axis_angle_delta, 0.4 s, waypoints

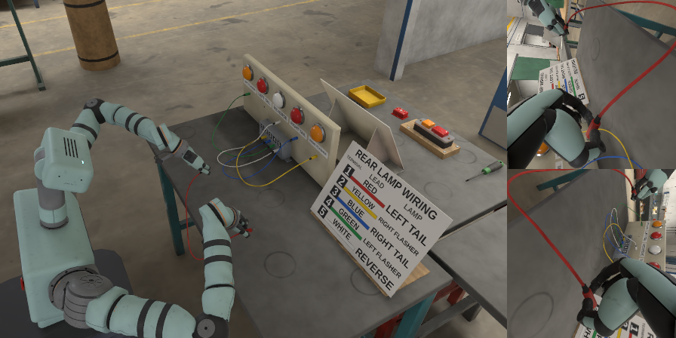R 568 -167 147, 52 -33 -79, 35 92 -16, 2, tips 14 28 90, 16 48 92, 6 38 53. L 567 161 147, 54 20 -82, -35 94 0, 2, tips 14 -28 90, 16 -48 91, 6 -38 53. Base. Camera 196 -898 1089, 36 67 -65, 88 -47 -1

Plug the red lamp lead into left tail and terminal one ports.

right position: 0.9 3.8 2.2; rotation: -0.10 0.12 0.99 20.2; gripper: 0.0; thumb: 0.1 0.9 -0.4; index: 0.1 -0.9 -0.5; middle: 0.0 -0.1 0.1
left position: 1.0 -3.9 2.2; rotation: -0.01 0.02 -1.00 19.9; gripper: 0.0; thumb: 0.1 -0.9 -0.4; index: 0.1 0.9 -0.5; middle: 0.0 0.0 0.0
base: 0.0 0.0 0.0
